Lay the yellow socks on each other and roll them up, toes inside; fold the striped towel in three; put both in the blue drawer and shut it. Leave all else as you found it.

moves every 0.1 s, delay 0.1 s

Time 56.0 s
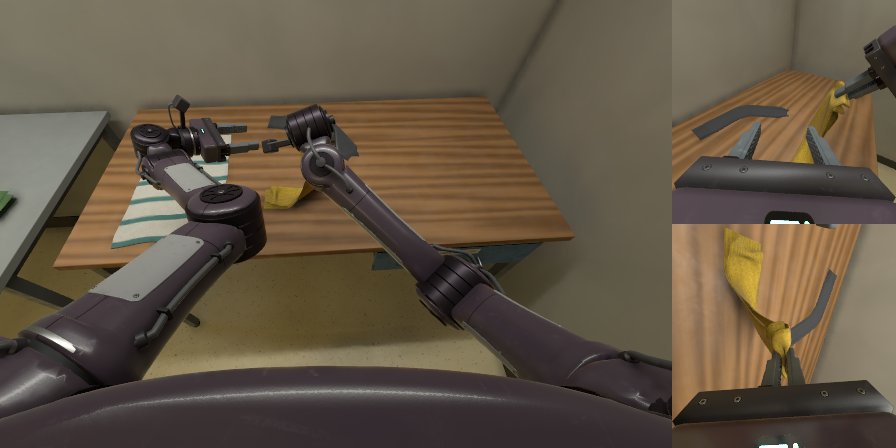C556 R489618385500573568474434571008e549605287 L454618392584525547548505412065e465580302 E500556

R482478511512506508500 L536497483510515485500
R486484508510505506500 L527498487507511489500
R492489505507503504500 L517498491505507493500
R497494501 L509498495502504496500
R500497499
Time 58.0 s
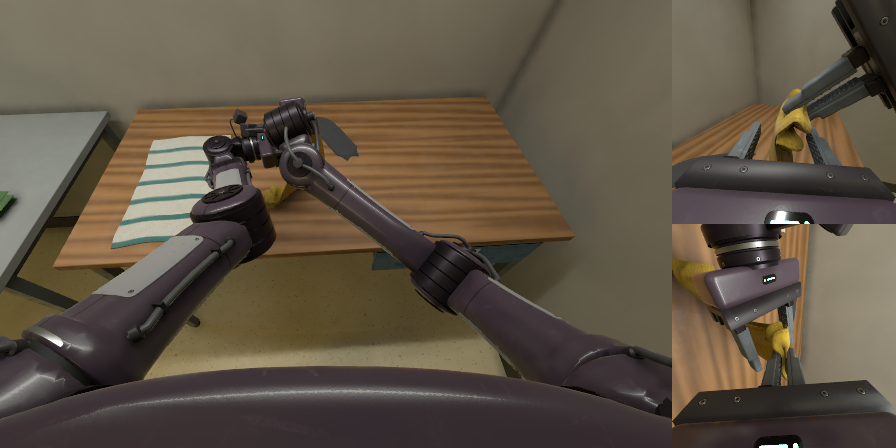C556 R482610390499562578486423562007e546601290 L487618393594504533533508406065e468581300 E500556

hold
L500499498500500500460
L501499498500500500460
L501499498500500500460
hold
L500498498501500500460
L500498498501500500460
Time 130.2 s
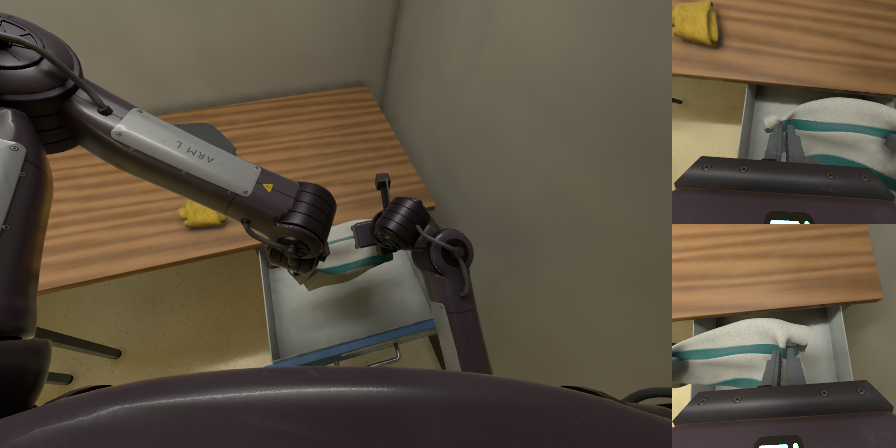C556 R522644333489589544597500525008e561627235 L482644323488589545597500526006e433539308 E500556

R500545496500499500500 L502545495500500500500
R499548496 L503547495e513532504
R499548496 L502547495e507537502
R499548495e535485513 L502547496499500500500e499543498
R500545497500499500500e520490511 L501545497e494544495
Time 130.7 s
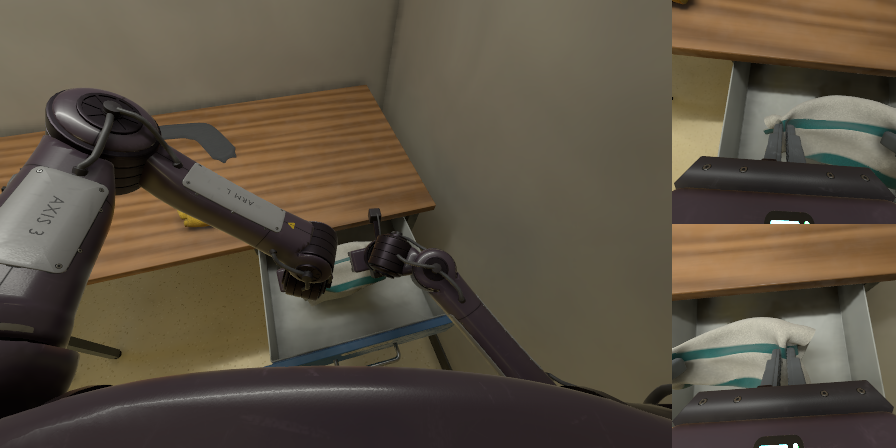C556 R521668331489589544597500525008e585623240 L483667321488589544597500526006e438554310 E500556

R500541499 L500541498e491542492
R502533504 L500534502e492533491
R503529506 L501529505e498523493
R504525508 L502525508e500518494
R504524509 L502524508500500499500e499518494
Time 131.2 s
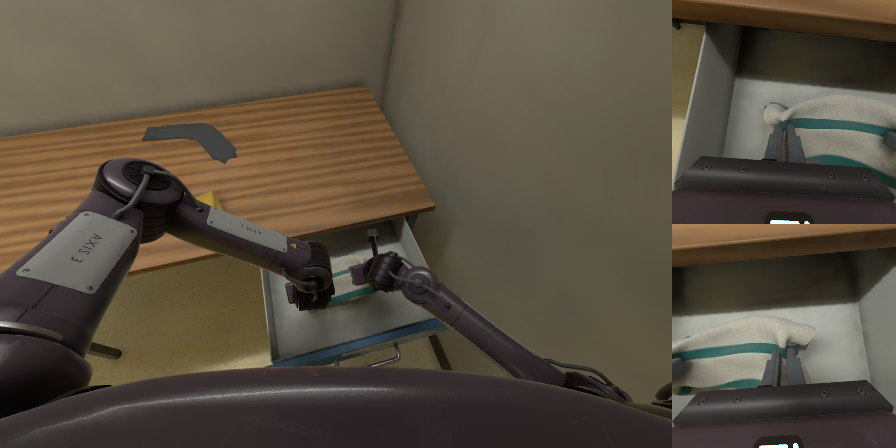C556 R523690334488589543596500526008e590619247 L484689323488589544597501526006e436577305 E500556

R504522509 L501523508e502516494
R503521507 L501522507e502516494
R502519506 L501520505e501516493
R502517504 L501517503e502513494
R501512502 L500511503
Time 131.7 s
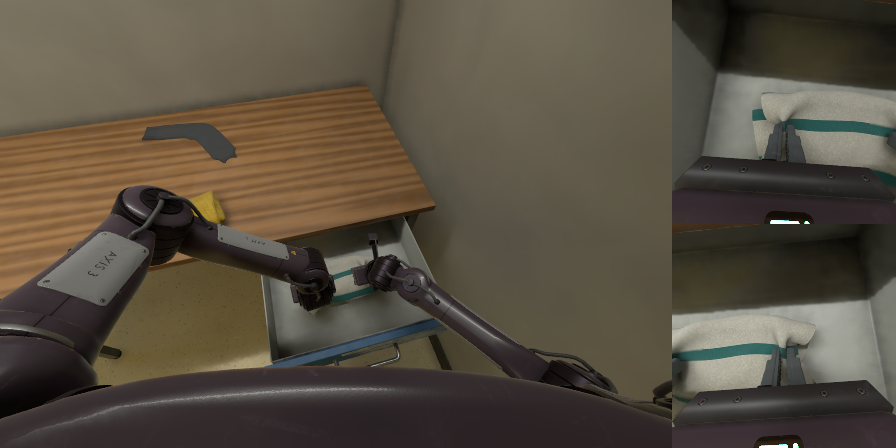C556 R525701338488589543596500526008e587620250 L485701327488589543596500526006e437585302 E500556

R500507501500500500526 L500506501500500500528
R502502501 L498503499
R504501501 L496501498
R506501501 L493500498
R508500501 L492499498e490502498
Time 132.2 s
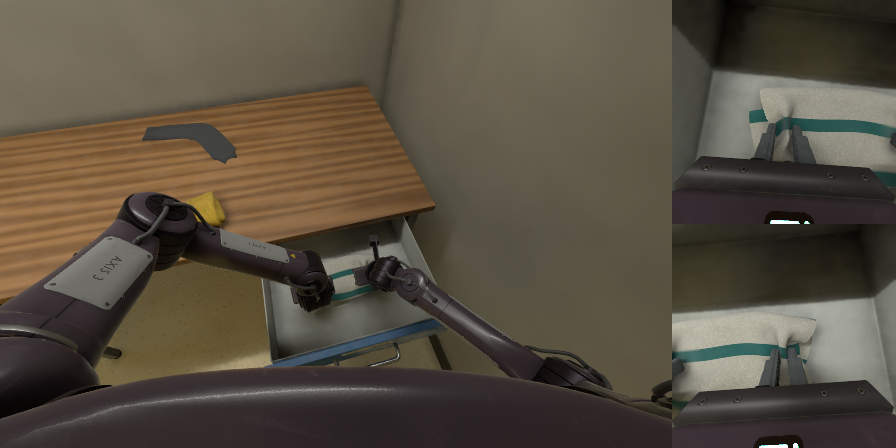C556 R527703339488589543596500526026e587620251 L483703327488589543596500526034e436586302 E500556

R507500501 L494499497e489504496
R504500500500500500510 L495500497500500500510e492503497
Le497502498
R500499499 L499499500
R500495499 L500494500
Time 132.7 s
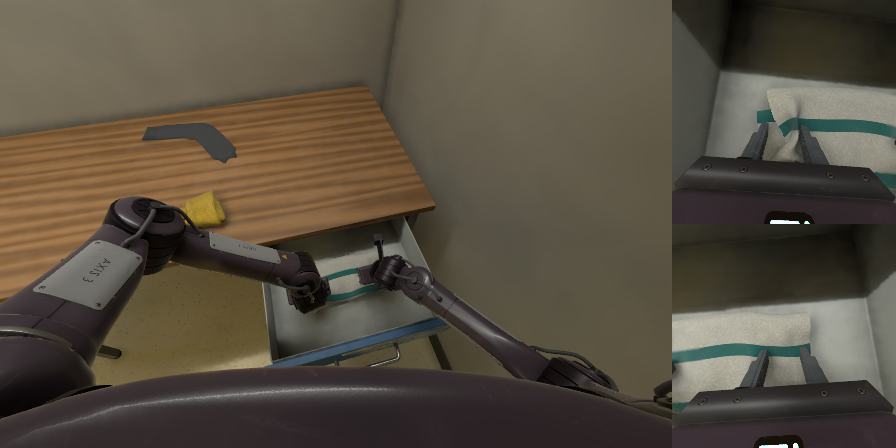C556 R529703339488589543596500526044e588620251 L481703326488589543596500526044e433587300 E500556

R500489499 L500488499
R500480499 L500480499
R500471500 L500472499
R500464498 L500464498
R500458497e502500493 L500459498
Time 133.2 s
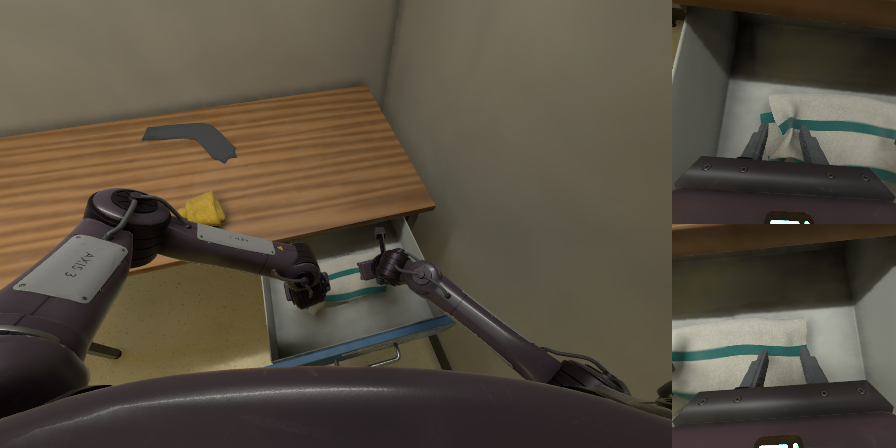C556 R529691339488589543596500526044e592618249 L481691326488589543597500526044e427582301 E500556

R500454497e498503491 L500454497
R500451495e493505491 L500451496e492481505
R502452493501501501500e490507488 L498451496500498499500e492480504
R505457489502503502460e490507483 L494453498500495497540e490474505
R510468482505506505460e508498475 L485457501499490494540e483463502
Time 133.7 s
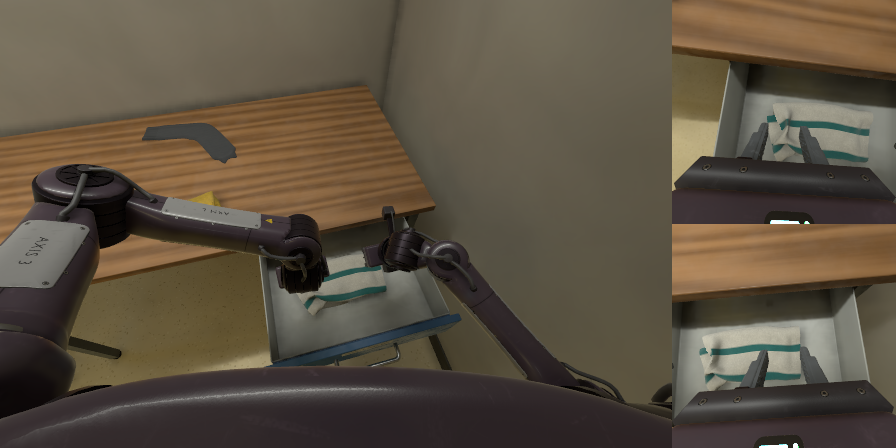C556 R530665336487588545597501525044e589621241 L480664325489590543596497529044e421570303 E500556

R514478474507509508460 L476462504498485491540e469465494
R516487468509511510500 L470468507497482489540e456475483
R517493465511512512465 L466472509497480487540
R519497463511512513500 L463474511497478486540
R521499461512513514500 L461475513497477485540
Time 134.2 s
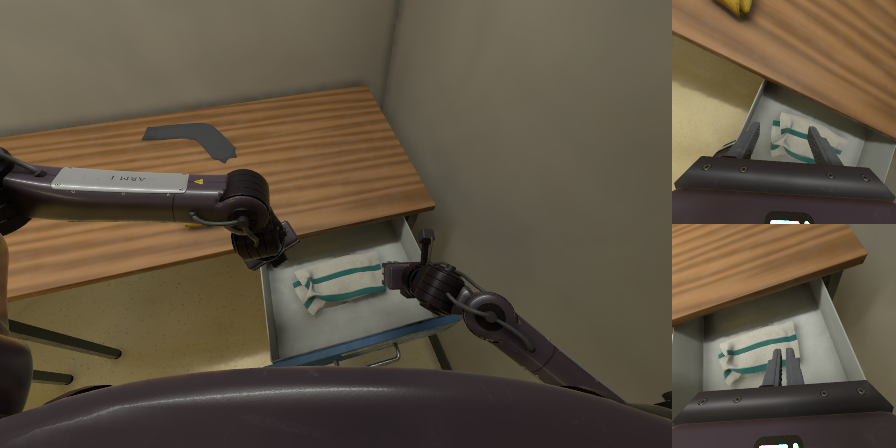C556 R539658319481576562598519506000e614602223 L464647330496593536577480561082e398557293 E500556

R522502461512513515500 L460478515496476485528
R523505462512512515500e512467470 L458481517495475486500
R523509463512511516500 L458484519494475487500
R523512462512510516500 L459488521494475487500
R522514463511509516500 L459493522494476487500
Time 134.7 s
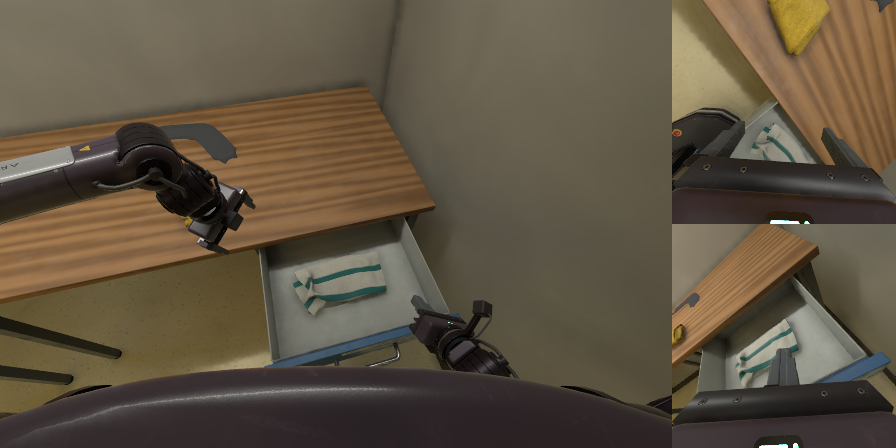C556 R550661301477557579589545494000e621586211 L443638339505596528538472588110e384554277 E500556

R522516463511508517500 L458497524493476488500
R520520465510507516500 L458500525493476489500
R517524468509506514500 L460502525493477490500
R512530477506504510500 L460505526492478490500e506500513
R507536486504503506500 L461508527492478491500e511499519
